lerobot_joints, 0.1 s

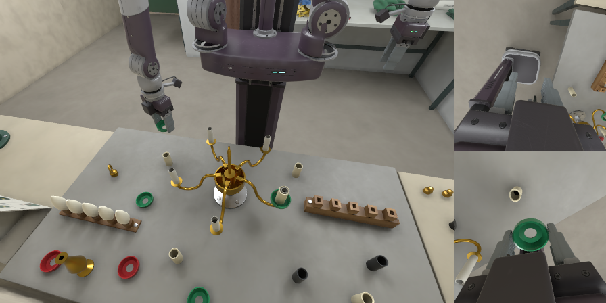R joints 24 17 45 107 -3 11 4, 321 -306 164, 0 -1 -100, -42 -91 1, 57. L joints 87 -14 28 129 0 37 0, 72 412 330, 0 0 -100, 100 -5 0, 42. Torso joints 823. Base. Camera 825 47 670, -63 -15 -76, -21 98 -3
{"right_j1.pos": 23.8, "right_j2.pos": 16.7, "right_j3.pos": 45.2, "right_j4.pos": 107.4, "right_j5.pos": -3.2, "right_j6.pos": 10.7, "right_j7.pos": 3.9, "right_grip.pos": 60, "left_j1.pos": 86.8, "left_j2.pos": -14.0, "left_j3.pos": 28.3, "left_j4.pos": 129.1, "left_j5.pos": -0.3, "left_j6.pos": 36.8, "left_j7.pos": 0.5, "left_grip.pos": 45, "t1.pos": 823.1, "forward.pos": 0.0, "left.pos": 0.0, "turn_left.pos": 0.0}

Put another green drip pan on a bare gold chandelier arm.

{"right_j1.pos": 11.3, "right_j2.pos": 11.6, "right_j3.pos": 43.5, "right_j4.pos": 112.1, "right_j5.pos": -0.7, "right_j6.pos": 13.0, "right_j7.pos": 0.9, "right_grip.pos": 50, "left_j1.pos": 86.8, "left_j2.pos": -14.0, "left_j3.pos": 28.3, "left_j4.pos": 129.0, "left_j5.pos": -0.2, "left_j6.pos": 36.9, "left_j7.pos": 0.3, "left_grip.pos": 45, "t1.pos": 823.1, "forward.pos": 0.0, "left.pos": 0.0, "turn_left.pos": 0.0}
